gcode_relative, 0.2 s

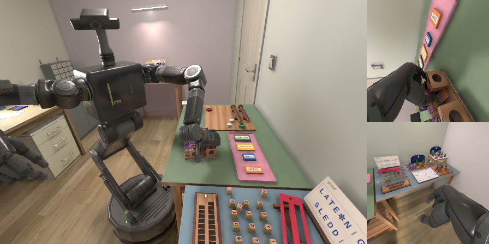R 380 -414 284, 12 45 -88, 97 -26 0, 21, tips 15 21 125, 15 72 125, 6 43 75, -10 40 66, -21 39 60. L 485 177 48, -46 47 -76, -72 -70 0, 24, tips 15 -19 124, 15 -72 125, 7 -45 63, -10 -43 56, -22 -42 51. Base. Camera 847 -412 547, -59 66 -46, 76 64 -6

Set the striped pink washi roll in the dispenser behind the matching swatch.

T1 G91 G1 X0.0 Y0.0 Z0.0 A0.0 B0.0 C0.0 S20.7
T2 G91 G1 X-0.6 Y0.6 Z-1.3 A1.4 B1.2 C0.0 S8.9
